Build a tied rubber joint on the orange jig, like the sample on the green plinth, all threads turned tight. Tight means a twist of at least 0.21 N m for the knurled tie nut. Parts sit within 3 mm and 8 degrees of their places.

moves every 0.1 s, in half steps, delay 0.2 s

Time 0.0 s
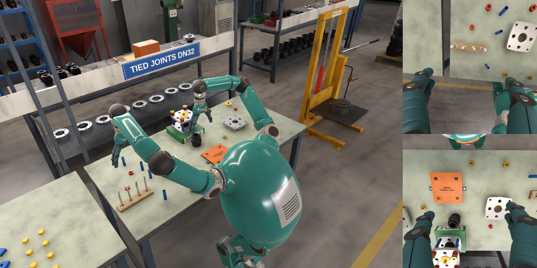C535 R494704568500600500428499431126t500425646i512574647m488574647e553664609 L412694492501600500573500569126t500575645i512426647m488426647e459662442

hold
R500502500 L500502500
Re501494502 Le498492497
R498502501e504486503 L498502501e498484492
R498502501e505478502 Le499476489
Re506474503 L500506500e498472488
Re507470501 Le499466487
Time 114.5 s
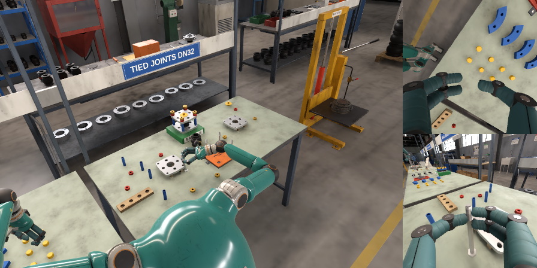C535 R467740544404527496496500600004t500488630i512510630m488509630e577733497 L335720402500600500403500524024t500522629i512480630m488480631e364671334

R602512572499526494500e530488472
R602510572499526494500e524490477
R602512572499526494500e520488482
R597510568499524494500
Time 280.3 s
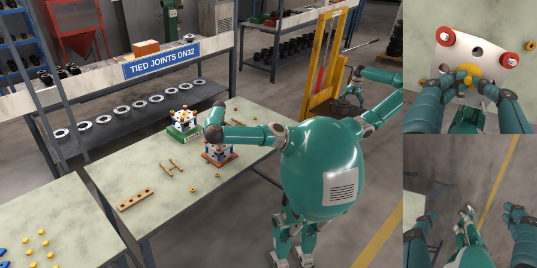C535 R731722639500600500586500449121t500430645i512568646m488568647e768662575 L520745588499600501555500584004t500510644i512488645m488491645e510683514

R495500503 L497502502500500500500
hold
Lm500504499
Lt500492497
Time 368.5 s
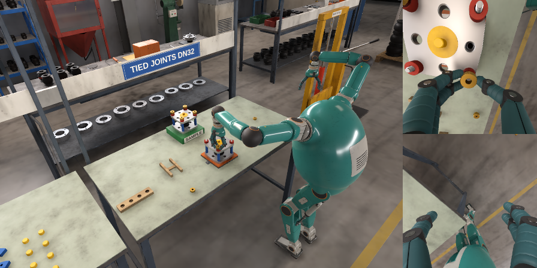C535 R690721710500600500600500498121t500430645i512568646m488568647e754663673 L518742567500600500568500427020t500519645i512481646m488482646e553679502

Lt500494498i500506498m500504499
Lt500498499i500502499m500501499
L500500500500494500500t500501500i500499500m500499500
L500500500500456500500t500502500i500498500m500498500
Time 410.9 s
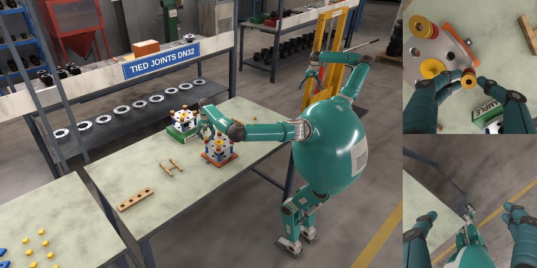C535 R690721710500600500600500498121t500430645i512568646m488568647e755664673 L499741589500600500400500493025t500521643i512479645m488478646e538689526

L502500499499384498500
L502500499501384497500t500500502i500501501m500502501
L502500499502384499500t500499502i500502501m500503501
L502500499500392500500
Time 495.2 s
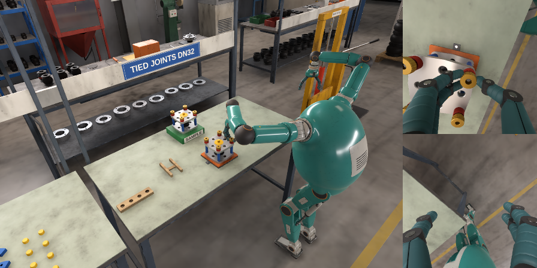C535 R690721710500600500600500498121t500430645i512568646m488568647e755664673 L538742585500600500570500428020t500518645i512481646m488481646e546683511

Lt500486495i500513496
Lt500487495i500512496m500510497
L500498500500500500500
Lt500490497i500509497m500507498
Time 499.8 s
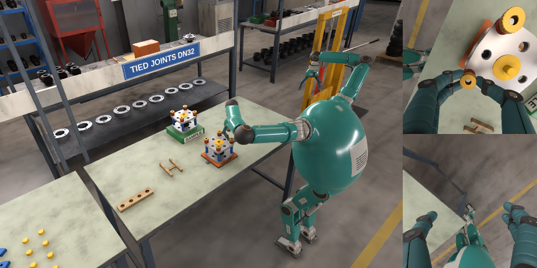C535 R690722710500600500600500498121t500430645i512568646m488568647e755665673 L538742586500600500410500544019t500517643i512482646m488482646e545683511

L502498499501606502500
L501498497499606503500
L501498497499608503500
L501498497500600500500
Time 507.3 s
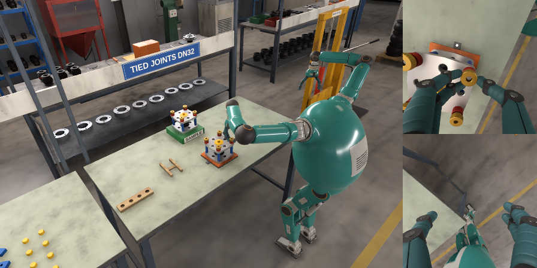C535 R690721710500600500600500498121t500430645i512568646m488568647e755664673 L538742585500600500579500439021t500520644i512478646m488485646e546682510

Lt500501500i500499500
Lt500501500
L501500502500488500500
L501500502500470500500t500499500i500501500
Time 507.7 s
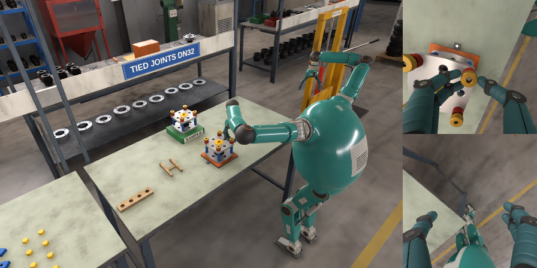C535 R690721710500600500600500498121t500430645i512568646m488568647e755664673 L538742585500600500579500439026t500522644i512476646m488482645e546682511

L500500500500468500500t500495502i500507501m500496502
L502500499500482500500t500499501i500503500m500500501
Lt500490497i500509497m500507498
Lt500488495i500509496m500511497
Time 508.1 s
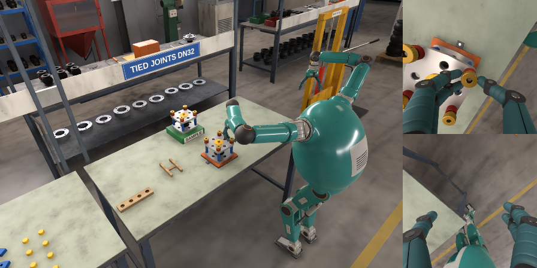C535 R690721710500600500600500498121t500430645i512568646m488568647e755664673 L538742585500600500588500453024t500521645i512479647m488481646e546682511

Lt500487494i500511496m500511496
Lt500484493i500512496m500512496
Lt500481491i500515494m500514494
hold
Lt500479491i500518494m500517494
L498500501500504500500
L498498501500512500500
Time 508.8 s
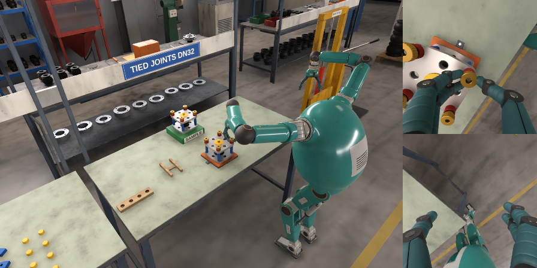C535 R690721710500600500600500498121t500430645i512568646m488568647e755664673 L538742585500600500589500454019t500518644i512481645m488484645e546682511

L500498500500516500500
L500500500500518500500t500477489i500518493m500517493
L500500500500520500500t500474487i500521491m500519492
L500500500500520500500t500471485i500524490m500522491
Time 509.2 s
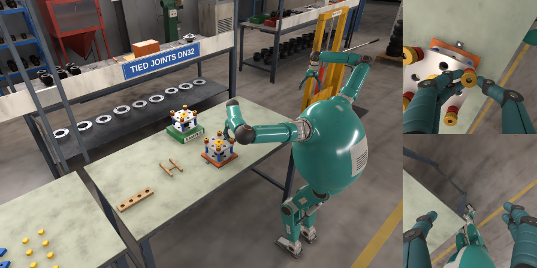C535 R690721710500600500600500498121t500430645i512568646m488568647e755664673 L538742585500600500585500448019t500519644i512481646m488485645e546682511

L500500500500520500500t500470483i500525489m500522490
L500500500500520500500
L501500502500520500500
L504500503500520500500
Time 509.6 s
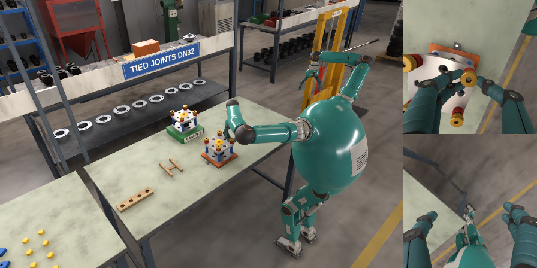C535 R690721710500600500600500498121t500430645i512568646m488568647e755664673 L538742585500600500577500437018t500518644i512481646m488486645e546682510

L504498503500516500500
Lt500471484i500527488m500519491
hold
hold
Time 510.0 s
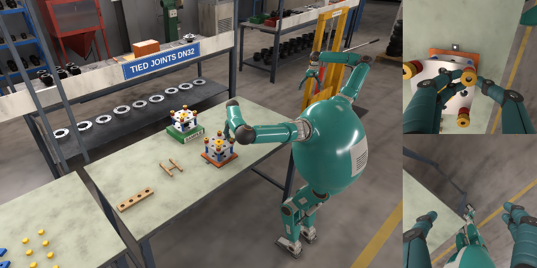C535 R690721710500600500600500498121t500430645i512568646m488568647e755664673 L538742585499600500569501427017t500517643i512480646m488488645e546682510

L504500503499508498500
L504500503499516498500
L504498503500520500500
L505498504500522500500
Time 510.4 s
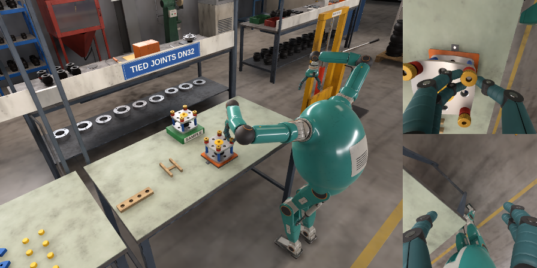C535 R690721710500600500600500498121t500430645i512568646m488568647e755664673 L538742585500600500567500426017t500517643i512480646m488488645e546682510

L505500504500522500500
L505500502500520500500
L505500502500520500500
L506500503499520498500t500472485i500529487m500517492
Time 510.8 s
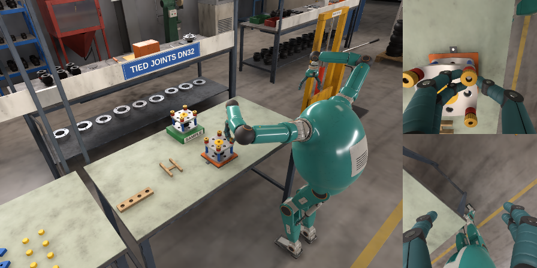C535 R690721710500600500600500498121t500430645i512568646m488568647e755664673 L537742585499600500556500417016t500517643i512479646m488489645e546682510

L506498503499514498500t500471485i500531487m500517492
hold
Li500531486m500514493
hold
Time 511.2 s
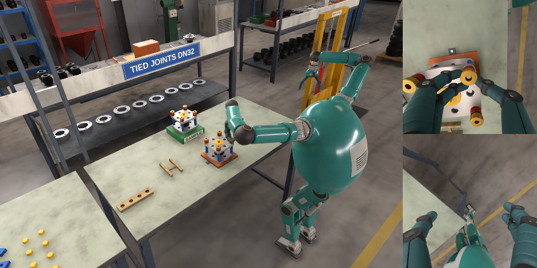C535 R689721710500600500600500498121t500430645i512568646m488568647e755664673 L537742585499600500546500411014t500516643i512479646m488491644e546682510

L509500504t500478489i500525490m500510495
Lt500492497i500509498m500504499
Lt500501500i500499500m500499500
Lt500502500i500498500m500498500
Lt500503500i500497500m500497500
Lt500503500i500497500m500497500
Lt500503500m500497500
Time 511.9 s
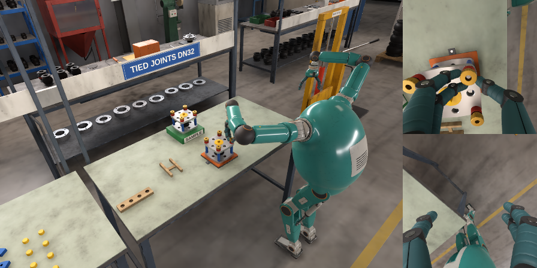C535 R690721710500600500600500498121t500430645i512568646m488568647e755664673 L537742585499600500545500411018t500518644i512476647m488490644e546682510

Lt500501500i500499500m500497500
Li500502500m500496500
hold
L507500505502496499500
L507500505502466499500
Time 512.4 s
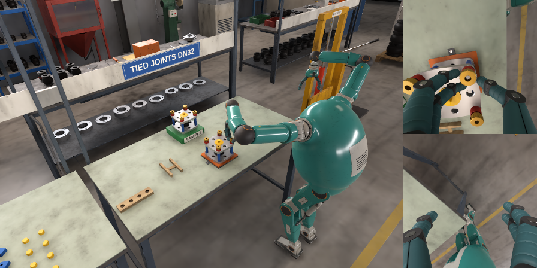C535 R690721710500600500600500498121t500430645i512568646m488568647e755664673 L537742584499600500545500411023t500521644i512474647m488487644e546682510

L506500503499434498500
L504500503499418498500
L503500501500420500500
L502500499500450500500m500503500
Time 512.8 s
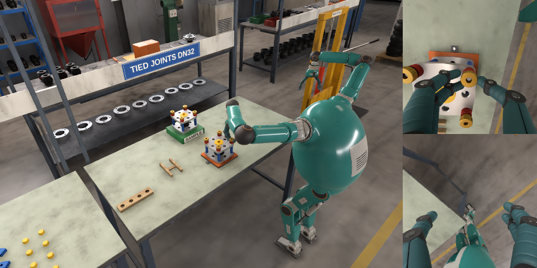C535 R690721710500600500600500498121t500430645i512568646m488568647e755664673 L538742585500600500571500429025t500521644i512476647m488483644e546683511

L500500500t500499499m500504499
Lt500498499
Lt500503502i500504500m500496502
Lt500504502i500505500
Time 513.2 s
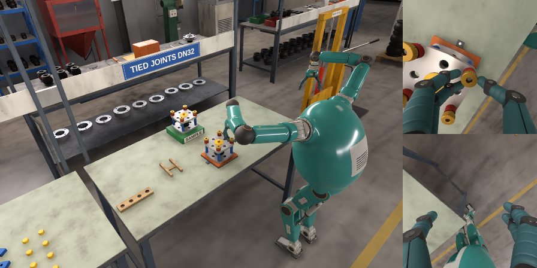C535 R690721710500600500600500498121t500430645i512568646m488568647e755664673 L538742585500600500589500454025t500521644i512476647m488483645e546683511

Li500505500
Li500505500
Lt500494499i500505499m500505499
Lt500480493i500515495m500515495
Lt500469485i500524489m500524490
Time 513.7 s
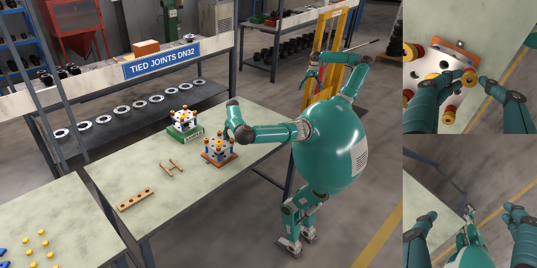C535 R690721710500600500600500498121t500430645i512568646m488568647e755664673 L538742585500600500589500454028t500525645i512480647m488480647e546683511

Lt500471485i500525488m500522490
Lt500476489i500522491m500518493
Lt500475488i500523490m500518492
Lt500472486i500526489m500521491
Lt500469483i500528487m500523489
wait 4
L501496502
hold
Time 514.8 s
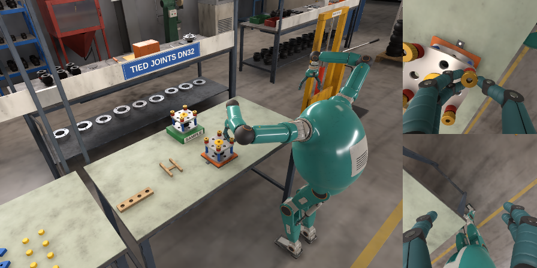C535 R690721710500600500600500498121t500430645i512568646m488568647e755664673 L538742585500600500588500453018t500519644i512482646m488486645e546683511

hold
L503496501500506500500
L501496502500514500500
L501496502500518500500
L503496501500520500500
L503498501500520500500
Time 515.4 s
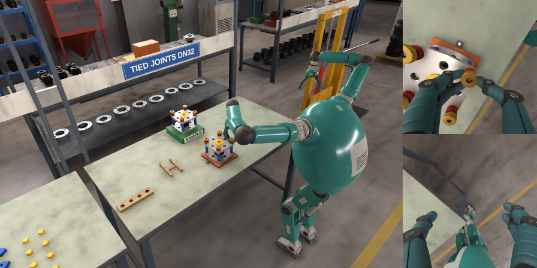C535 R690721710500600500600500498121t500430645i512568646m488568647e755664673 L538742585500600500586500449018t500519644i512482646m488486645e546683511

L503498501500520500500
L503498501500522500500
L503498501500522500500
L503498501500520500500
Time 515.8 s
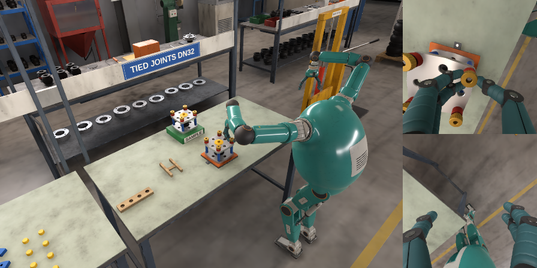C535 R690721710500600500600500498121t500430645i512568646m488568647e755664673 L538742585499600500579500439018t500518644i512481646m488486645e546683511

L504498503502520499500t500470484i500530486m500521490
hold
L506496503499506498500m500519491
hold
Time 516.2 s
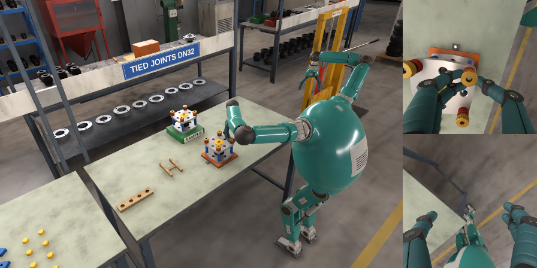C535 R690721710500600500600500498121t500430645i512568646m488568647e755664673 L538742585499600500570501428016t500518644i512481647m488488645e546683510

L506498503
hold
L506498503500510500500
L506498503500518500500
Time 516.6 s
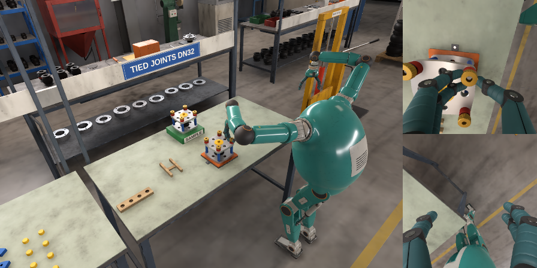C535 R690721710500600500600500498121t500430645i512568646m488568647e755664673 L538742585500600500568500427016t500518644i512481647m488489645e546683511

L506498503500520500500
L506498503499520498500
L506498503499522498500i500531485m500517492
L506498503500522500500
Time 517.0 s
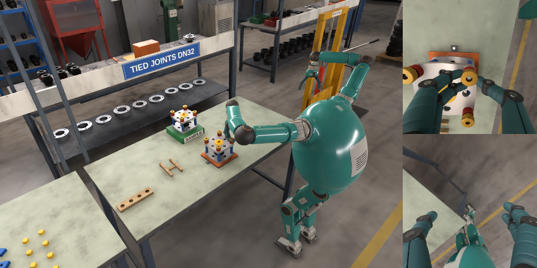C535 R690721710500600500600500498121t500430645i512568646m488568647e755664673 L537742585499600500562501421016t500518644i512480647m488490645e546683511

L508498502500522500500
L508498502502520499500
L509498504501514497500i500533484m500514493
L512498505499508498500
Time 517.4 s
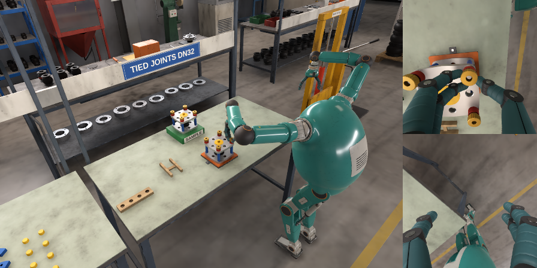C535 R690721710500600500600500498121t500430645i512568646m488568647e755664673 L537742585499600500550500414015t500517644i512480647m488491644e546683511

Li500535483m500504498
L512498505
Lt500479489i500528488m500502499
Lt500492497i500510497m500501499
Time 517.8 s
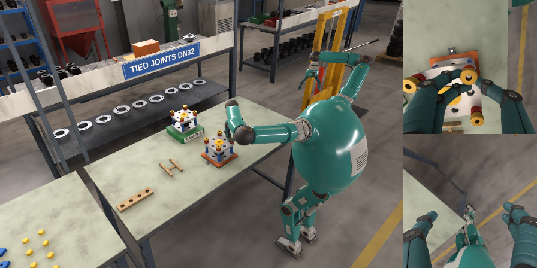C535 R689721710500600500600500498121t500430645i512568646m488568647e755664673 L537742585499600500546500411011t500516643i512479647m488497642e546683510

Lt500501500i500499500m500499500
Lt500502500i500498500m500498500
Lt500503500i500498500m500497500
Lt500504500i500497500m500496500
Lt500509501i500495500m500482503
L510498506t500507501i500496499m500476504
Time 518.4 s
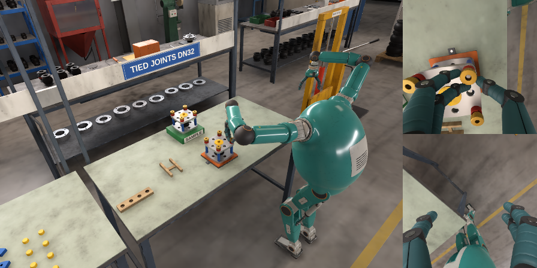C535 R689721710500600500600500498121t500430645i512568646m488568647e755664673 L537742584499600500545500411017t500519644i512475647m488495642e546683510

Li500499499m500472504
Lt500502501i500502500m500476503
Li500502500m500494501
Lm500504501
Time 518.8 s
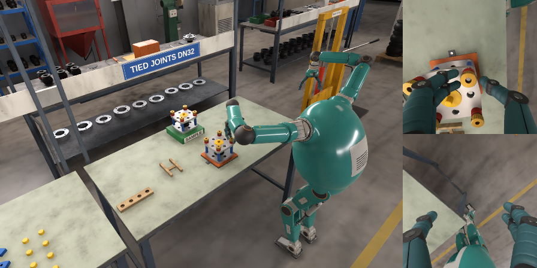C535 R690722710500600500600500498121t500430645i512568646m488568647e755664673 L538742585500600500545500411037t500526645i512472646m488472646e546683511

Lm500508500
hold
hold
hold
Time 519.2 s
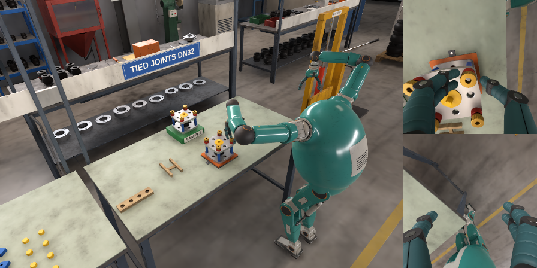C535 R690721710500600500600500498121t500430645i512568646m488568647e755664673 L538742585500600500545500410037t500527645i512474647m488472647e546683511

hold
hold
L499502498
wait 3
L499474498500498500500
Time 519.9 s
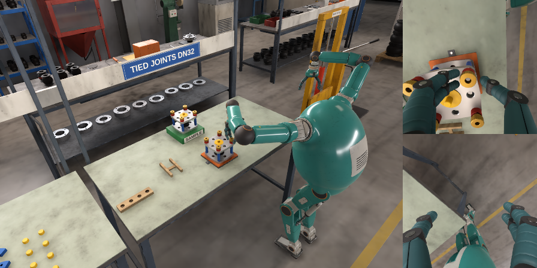C535 R690721710500600500600500498121t500430645i512568646m488568647e755664673 L538742585500600500545500411037t500527645i512474647m488473647e546683511

L499446489500494500500t500505500i500496500m500496500
L496438456500482500500t500512500i500488500m500489500
L494444423500468500500m500489500
L492454399500458500500
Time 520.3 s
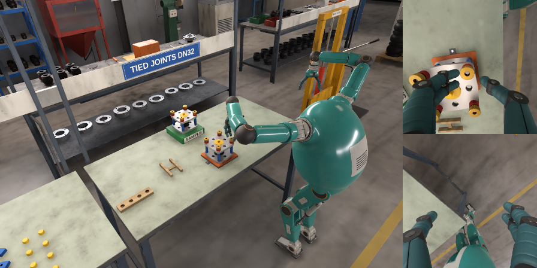C535 R690721710500600500600500498121t500430645i512568646m488568647e755664673 L538735583500600500548500412040t500529645i512472647m488472647e547681510

L490464391500454500500
L491470397500458500500e596450442
L491474409500462500500
L493482433499472498500
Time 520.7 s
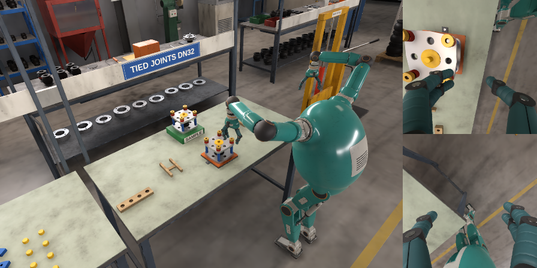C535 R690721710500600500600500498121t500430645i512568646m488568647e755664673 L536726561500600500573500431059t500539645i512462647m488463646e565667495

L495490457497482499500e530496484
L497494479498490501500e509508488
L500496491e501512493
hold
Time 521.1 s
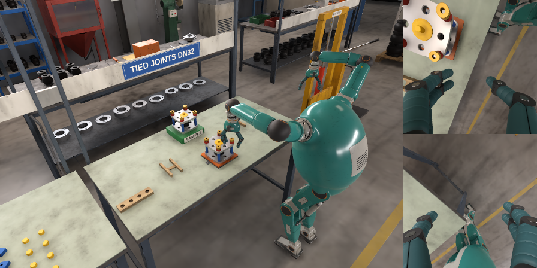C535 R690722710500600500600500498121t500430645i512568646m488568647e755664673 L535723549500600500584500446060t500539645i512462647m488462646e578662488

hold
L500500500
hold
hold
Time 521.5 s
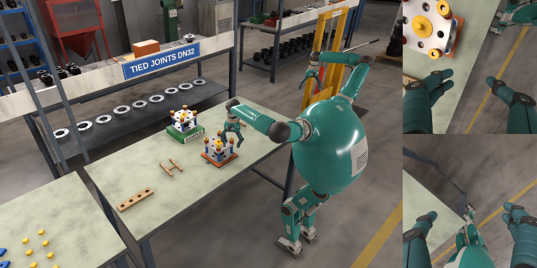C535 R690721710500600500600500498121t500430645i512568646m488568647e755664673 L535722548500600500584500447060t500539645i512462647m488462646e578664487

hold
hold
hold
hold
